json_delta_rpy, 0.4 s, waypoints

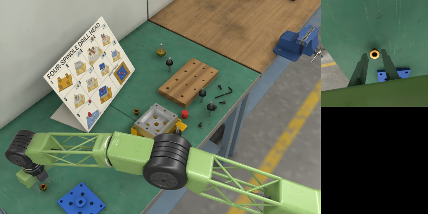R 1118 355 24, 0 0 -100, -9 -100 0, 35. Base. Camera 426 695 1202, 33 -57 -75, -86 -51 0

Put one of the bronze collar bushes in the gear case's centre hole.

{"arm": {"position": {"x": 0.0, "y": 0.0, "z": -10.0}}, "base": {"forward": 0.0, "left": -0.5, "turn_left": 0.0}}
